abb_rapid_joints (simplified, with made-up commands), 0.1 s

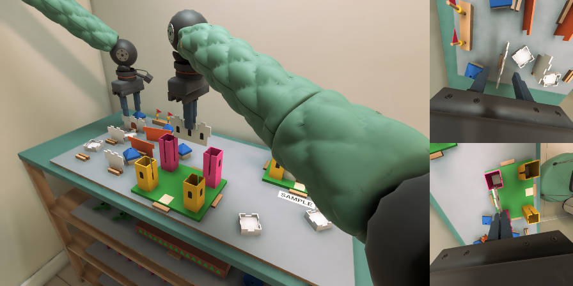R joints 39 33 -55 106 -130 102 145, 694 -116 193, 0 0 -100, -100 -1 0, 2. L joints 85 33 -124 81 91 -53 -40, 834 242 100, 0 1 -100, -100 -1 0, 50. Torso joints 912. Base. Camera 258 -397 441, 78 37 -51, 46 -89 5
T_ROB_R: MoveAbsJ [39.0,32.6,-54.7,106.4,-130.0,101.8,145.3], v10, fine, tool0;
T_ROB_R: g_MoveTo 2.0;
T_ROB_L: MoveAbsJ [84.9,33.4,-124.3,81.4,90.6,-52.6,-40.1], v10, fine, tool0;
T_ROB_L: g_MoveTo 50.0;
Set_torso [912.0];
Set_base [0.0,0.0,0.0];

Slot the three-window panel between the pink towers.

T_ROB_R: MoveAbsJ [38.6,32.4,-55.5,105.5,-131.2,100.7,144.6], v80, fine, tool0;
T_ROB_R: g_MoveTo 0.0;
T_ROB_L: MoveAbsJ [83.4,32.9,-124.1,80.1,90.1,-52.0,-40.4], v100, fine, tool0;
T_ROB_L: g_MoveTo 14.9;
Set_base [0.0,0.1,0.0];
